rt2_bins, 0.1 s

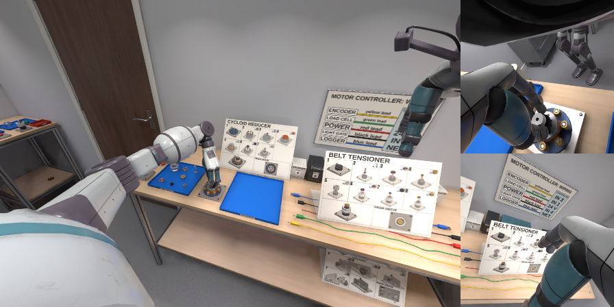R 694 -1 482, 0 0 -100, 100 0 0, 119, tips 21 -13 152, 30 130 154, 6 130 155. L 616 587 73, -1 -3 -100, 34 94 -3, 19, tips 22 -37 154, 35 -77 155, 9 -76 155. Camera 155 59 665, 64 56 -53, 66 -75 0

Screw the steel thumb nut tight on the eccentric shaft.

0 128 128 128 128 128 128 0 128 128 128 128 128 128 128 128 128 128 128 128 128 129 161 211 128 129 128 128 127 128 128 127 128
